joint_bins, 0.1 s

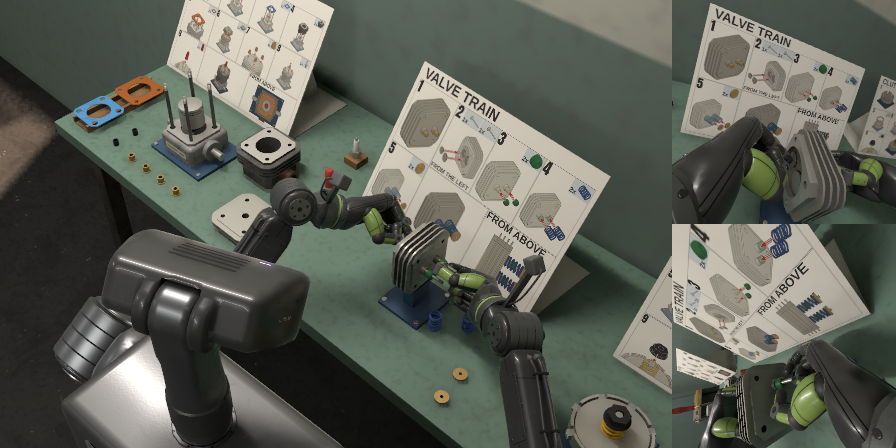R joints 47 22 -46 90 64 -46 105, 573 57 112, 2 100 -5, 77 -5 -64, 12, tips 17 27 107, 18 66 108, 7 43 74, -10 41 64, -22 39 58. L joints 30 16 -4 102 48 -73 45, 576 124 116, 13 -82 -56, -99 -16 1, 0, tips 21 -44 80, 17 -48 124, 6 -44 74, -10 -40 66, -22 -39 60. Torso joints 374. Base. Camera -231 -403 1127, 53 46 -71, 65 -76 0

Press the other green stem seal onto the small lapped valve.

128 127 128 128 127 128 128 32 128 128 128 128 128 128 128 128 128 128 128 128 128 128 128 128 128 128 128 128 128 128 0 128 128 128 128 128 128 128 128 128 128 128 128 128 128 128 128 128 128 128
